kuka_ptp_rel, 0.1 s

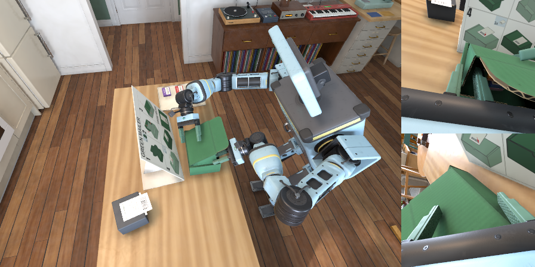R joints 107 25 -62 70 -69 71 -2, 631 -35 96, 0 80 -60, 64 -46 -61, 102. L joints 133 31 -106 132 -152 91 108, 542 96 101, 90 -2 -43, 0 -100 4, 20. Torso joints 341. Base. Camera 708 574 933, -12 -60 -79, -98 18 1

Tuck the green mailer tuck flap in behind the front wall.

R: PTP_REL {A1 0.00, A2 -0.04, A3 0.00, A4 -0.11, A5 0.01, A6 0.03, A7 -0.06}
R: GRIP(101.8)
L: PTP_REL {A1 0.25, A2 -0.18, A3 2.00, A4 1.31, A5 3.70, A6 0.35, A7 -0.43}
L: GRIP(10.0)
